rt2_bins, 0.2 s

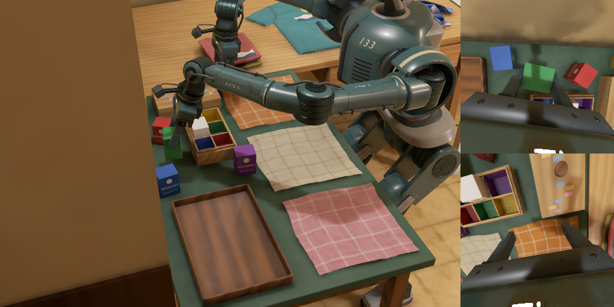R 452 -192 135, 12 0 -99, 1 -100 0, 93. L 655 36 119, 38 -7 -92, -18 -98 0, 54. Base. Camera 834 1271 1062, -20 -75 -63, -96 29 -3

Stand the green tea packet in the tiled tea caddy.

0 154 120 129 128 115 128 46 116 123 142 127 129 132 135 128 128 128
